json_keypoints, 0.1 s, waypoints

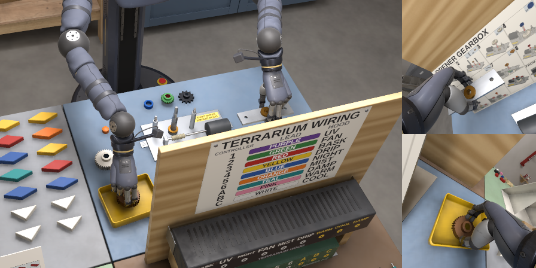R 779 -334 37, 0 0 -100, 96 -27 0, 44, tips 15 14 124, 24 74 125, 7 74 125, -10 40 61, -22 40 55. L 768 102 222, 2 0 -100, -100 7 -2, 39, tips 16 -19 124, 24 -72 126, 7 -73 125, -10 -43 56, -22 -42 51. Camera 1674 -745 1571, -52 36 -78, 43 89 13
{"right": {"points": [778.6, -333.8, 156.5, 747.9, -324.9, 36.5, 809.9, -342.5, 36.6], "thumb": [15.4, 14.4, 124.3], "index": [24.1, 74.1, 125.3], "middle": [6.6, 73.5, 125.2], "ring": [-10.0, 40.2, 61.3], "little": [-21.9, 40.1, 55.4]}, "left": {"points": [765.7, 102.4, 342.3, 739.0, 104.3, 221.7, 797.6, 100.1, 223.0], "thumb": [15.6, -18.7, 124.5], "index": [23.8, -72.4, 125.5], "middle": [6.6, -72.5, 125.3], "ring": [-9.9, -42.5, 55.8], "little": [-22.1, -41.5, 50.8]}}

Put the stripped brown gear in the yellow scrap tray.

{"right": {"points": [777.4, -334.2, 174.9, 748.4, -326.2, 54.8, 806.9, -342.3, 55.0], "thumb": [15.3, 19.1, 124.3], "index": [24.1, 74.4, 125.3], "middle": [6.6, 74.0, 125.3], "ring": [-10.0, 40.3, 65.6], "little": [-21.0, 38.2, 58.0]}, "left": {"points": [765.3, 101.8, 343.3, 745.1, 103.4, 222.9, 789.8, 100.3, 223.7], "thumb": [15.6, -38.7, 120.5], "index": [22.7, -62.1, 123.5], "middle": [6.6, -64.5, 123.3], "ring": [-10.0, -42.7, 55.6], "little": [-21.8, -41.5, 50.7]}}
